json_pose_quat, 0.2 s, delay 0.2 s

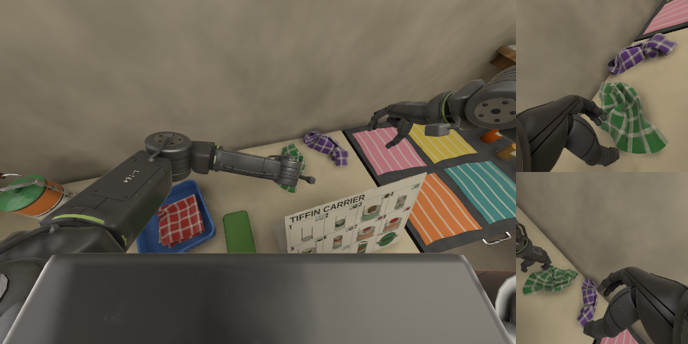R 421 -317 1141, 0 0 -100, 94 34 0, 50, tips 13 8 105, 20 71 105, 5 71 105, -8 34 55, -18 33 50. L 448 -104 896, 0 0 -100, -99 12 0, 44, tips 12 -11 105, 20 -67 105, 6 -67 105, -8 -34 56, -17 -33 50. Base. Head 0 60. Camera 120 -2 1476, 50 0 -87, 0 -100 0
{"right": {"position": [0.421, -0.317, 1.141], "rotation": [0.000, 0.574, 0.819, 0.000], "gripper": 0.050, "thumb": [0.013, 0.008, 0.105], "index": [0.020, 0.071, 0.105], "middle": [0.005, 0.071, 0.105], "ring": [-0.008, 0.034, 0.055], "little": [-0.018, 0.033, 0.050]}, "left": {"position": [0.448, -0.104, 0.896], "rotation": [0.000, -0.664, 0.747, 0.002], "gripper": 0.044, "thumb": [0.012, -0.011, 0.105], "index": [0.020, -0.067, 0.105], "middle": [0.006, -0.067, 0.105], "ring": [-0.008, -0.034, 0.056], "little": [-0.017, -0.033, 0.050]}, "base": [0.000, 0.000, 0.000], "head": [0.000, 1.046]}

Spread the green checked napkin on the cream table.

{"right": {"position": [0.421, -0.317, 1.142], "rotation": [0.000, 0.573, 0.819, 0.000]}, "left": {"position": [0.441, -0.151, 0.849], "rotation": [0.001, -0.737, 0.675, -0.001], "thumb": [0.013, -0.011, 0.105], "little": [-0.018, -0.033, 0.050]}, "head": [0.002, 1.046]}
